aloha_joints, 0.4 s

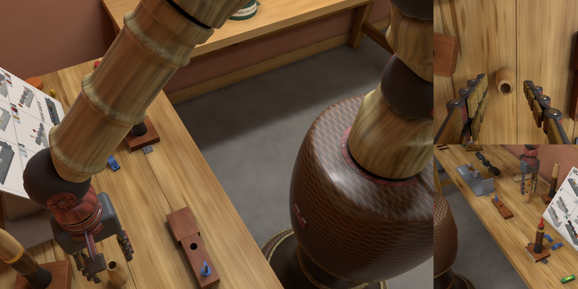R joints -3 21 32 84 0 44 84, 630 28 949, -1 0 -100, -99 -16 1, 52. Torso joints 261. Camera 521 362 1632, -19 -60 -77, -95 32 -1
[-0.046, 0.373, 0.550, 1.465, -0.005, 0.760, 1.465, 0.39, 0.261]

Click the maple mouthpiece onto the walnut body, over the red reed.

[-0.048, 0.405, 0.570, 1.458, -0.005, 0.712, 1.467, 0.33, 0.261]
